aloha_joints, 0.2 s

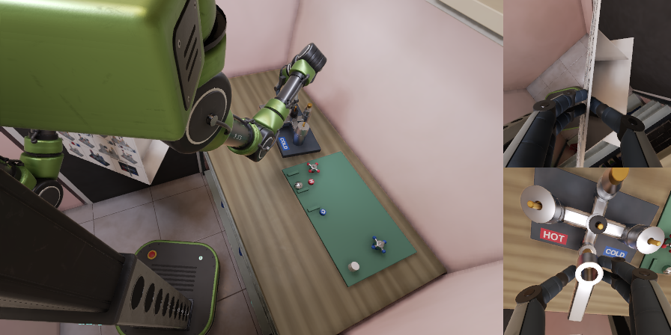R joints 32 32 80 37 -98 120, 605 -469 1014, -5 1 -100, -78 -63 3, 27, tips 0 -21 144, 12 23 146, -12 23 146. L joints -8 -4 142 -5 -103 160, 406 223 1072, -4 29 -96, 94 -32 -13, 0, tips 0 7 144, 12 -6 146, -12 -7 146. Torso joints 702. Base. Camera -175 -321 1671, 56 -4 -82, 5 -100 8
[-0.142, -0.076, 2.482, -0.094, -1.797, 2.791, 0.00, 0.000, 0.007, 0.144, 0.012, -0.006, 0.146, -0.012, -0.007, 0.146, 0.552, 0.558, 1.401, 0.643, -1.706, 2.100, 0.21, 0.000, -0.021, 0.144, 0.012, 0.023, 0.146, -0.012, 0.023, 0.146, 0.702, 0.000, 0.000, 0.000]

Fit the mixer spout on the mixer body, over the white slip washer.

[-0.143, -0.075, 2.485, -0.095, -1.799, 2.791, 0.00, 0.000, -0.017, 0.130, 0.012, 0.016, 0.133, -0.012, 0.017, 0.132, 0.552, 0.555, 1.361, 0.642, -1.681, 2.079, 0.10, 0.000, 0.005, 0.133, 0.012, -0.001, 0.137, -0.012, -0.002, 0.137, 0.702, 0.000, 0.000, 0.000]
